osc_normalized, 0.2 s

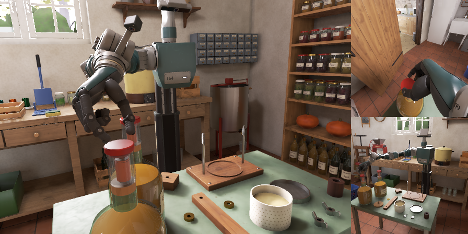R 834 -300 340, 52 33 -79, 54 -84 0, 21, tips 16 20 124, 15 69 126, 6 43 74, -10 40 66, -21 39 59. Base. Camera 1228 -298 455, -94 25 -24, 27 96 -4

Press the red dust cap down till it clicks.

[0.001, 0.003, -0.011, 0.000, 0.000, 0.000, 0.69, 0.000, 0.008, 0.000, 0.002, -0.030, 0.001, 0.000, 0.000, 0.000, 0.000, 0.000, 0.000, 0.000, 0.000, 0.000, 0.000, 0.000, 0.000]
